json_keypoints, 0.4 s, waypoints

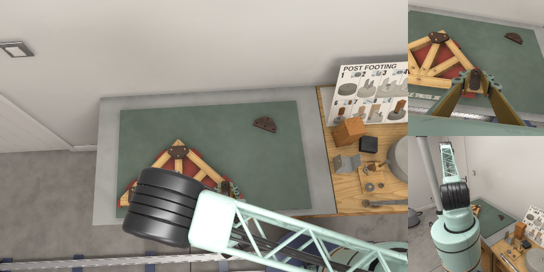R 385 437 96, 59 -2 -81, -3 -100 0, 33. Base. Camera 152 489 1408, 33 1 -94, -7 -100 -4
{"arm": {"points": [314.0, 439.2, 192.6, 385.3, 463.5, 95.5, 383.9, 410.7, 95.6]}, "base": [0.0, 0.0, 0.000]}

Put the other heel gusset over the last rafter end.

{"arm": {"points": [315.7, 439.5, 179.2, 386.3, 456.3, 81.5, 384.6, 416.3, 81.6]}}
